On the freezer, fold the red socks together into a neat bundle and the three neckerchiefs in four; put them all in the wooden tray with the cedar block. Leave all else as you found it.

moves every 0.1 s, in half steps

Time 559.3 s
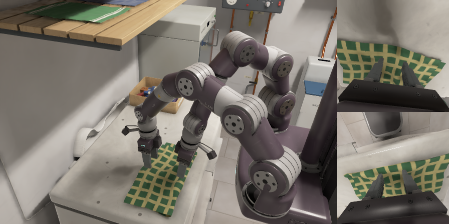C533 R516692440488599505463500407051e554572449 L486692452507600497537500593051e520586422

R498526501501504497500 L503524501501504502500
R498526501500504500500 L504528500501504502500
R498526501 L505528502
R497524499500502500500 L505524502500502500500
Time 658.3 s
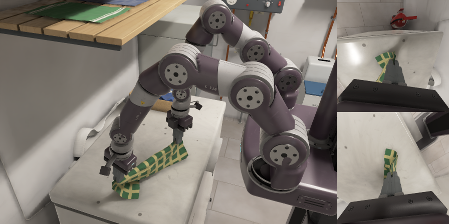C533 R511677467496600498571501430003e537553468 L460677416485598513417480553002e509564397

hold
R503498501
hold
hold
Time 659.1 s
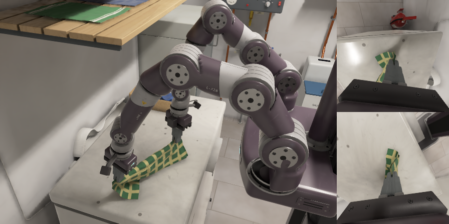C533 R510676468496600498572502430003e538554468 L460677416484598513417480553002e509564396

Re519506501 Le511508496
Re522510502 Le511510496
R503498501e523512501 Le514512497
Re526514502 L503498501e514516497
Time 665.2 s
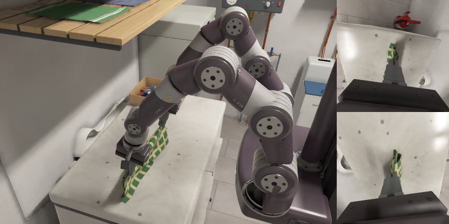C533 R496669484479598502592520467003e554560475 L471669415483598514408479534002e528564392

R533534489499500494500 L533534489499500494500
R534534488 L533534486497498495500
R535532490498500496500 L536532487497500495500
R537532489497500495500 L536532487497500495500
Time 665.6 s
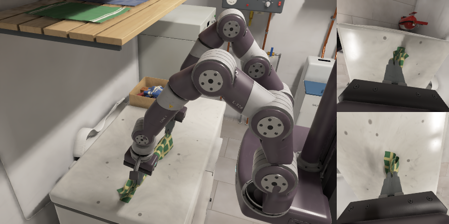C533 R503677481483599501593516467003e551562475 L478677413487598512407484534002e527566392

R539532488499500494500 L538532486497500495500
R541532487499500494500 L538532486497500495500
R539530488499500494500 L538532486499500494500
R537530489499500494500 L536530487499500494500
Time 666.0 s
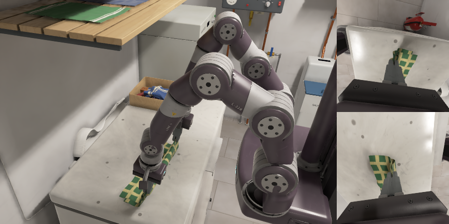C533 R511684479487599500593512466003e549564475 L486685410492599511407488534002e526568392

R536530487497500495500 L536528487497500495500
R537530489497500495500 L538528486497500495500
R535528490499500494500 L534528488498500496500
R534526491499500494500 L533528489497500495500
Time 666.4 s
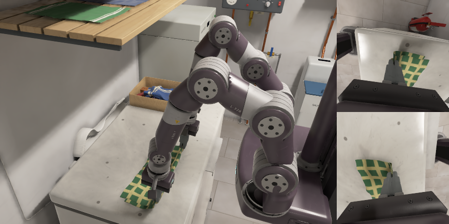C533 R519691476492600498594507466003e545568474 L493691407495599509406492534002e524571393

R531524490497500495500 L532526487497500495500
R531524490497500495500 L530524488499500494500
R531524490499500494500 L529522491499500494500
R527520492498500496500 L526518490497500495500
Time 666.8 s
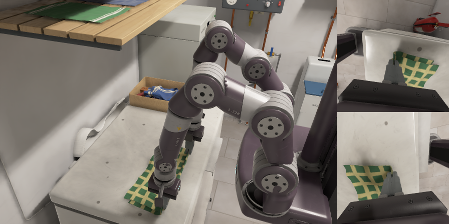C533 R525697473496600496594502466003e542572474 L500697405500600508406497534002e523575393

R524518494498500496500 L523516492
R516510496 L513510495499500498500
hold
L502502499
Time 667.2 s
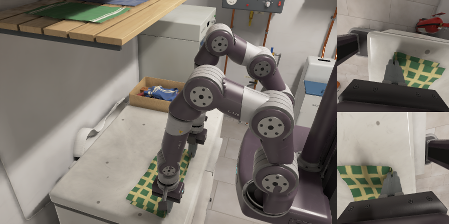C533 R528699472498600496594501466003e543574474 L502699403502600507406499535002e522576393

hold
hold
R491488505 L491486505
R482474508501500502500 L482474508499500503500
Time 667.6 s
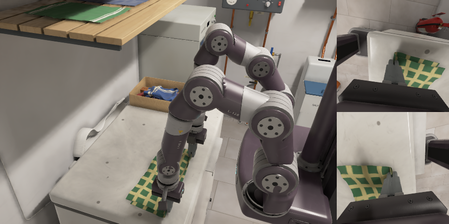C533 R527698473498600495594501466003e542573474 L502698404502600507406499534002e522575393

R477470508502500504500 L477470508500500504500
R475468509501500506500 L475466509501500506500
R476464511501500506500 L474462510
R473462513503500505500 L472462511502498504500
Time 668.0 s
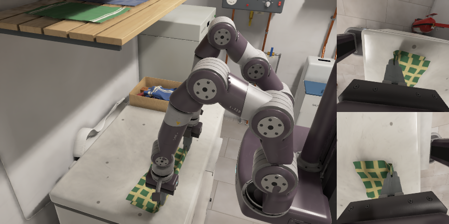C533 R521691475494600496594504466003e546567474 L496691406498600508406496534002e525571393

R468462513503500505500 L468462513503498505500
R466462512503500505500 L466460512501500506500
R466460512503500505500 L464458513501500506500
R464458513502500508500 L464458513502500508500
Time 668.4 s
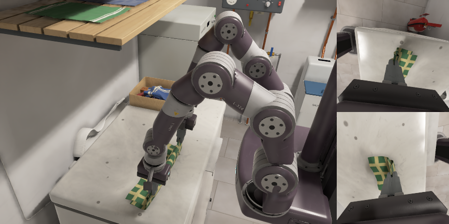C533 R513683478490600498594509466003e550563474 L488683409494599509406491534002e527567392

R462456514502500508500 L462456514502500508500
R460454515502500508500 L460454515503500510500
R459454516503500510500 L460454515503500510500
R456454515503500510500 L457452517503500510500
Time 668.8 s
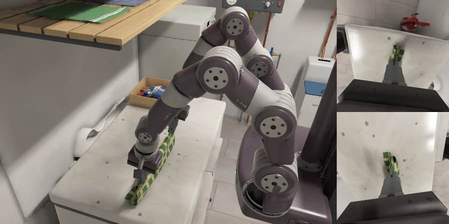C533 R504673481484599500593515466003e554560475 L479673412488599511407485533002e530564392

R454456516505500509500 L454456516503500510500
R452460517505500509500 L452460517505500509500
R445462521504500511500 L443460520504500511500
R436464524505500513500 L436464524505500513500
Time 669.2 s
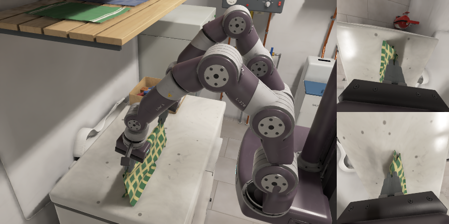C533 R493664485477597503591523467003e556559475 L468664416481597514408477533002e529563392

R431468524505500513500 L430466527506500515500
R433474523504500516500 L433472523504500516500
R454494516505500513500 L454494516503500514500
R482514508503500510500 L483516507503500510500
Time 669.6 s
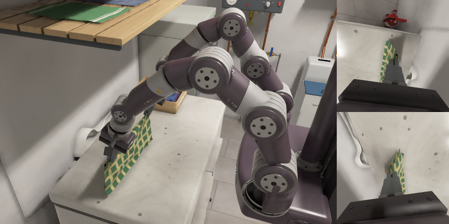C533 R479660490468594506589532468003e552562476 L454659421472594517411468532002e525565393

R519526494500500500500 L518526492500500500500
R550528484497500490500 L549530482497500490500
R564526479495500487500 L563528477495500487500
R565526478495500487500 L564526476495500487500
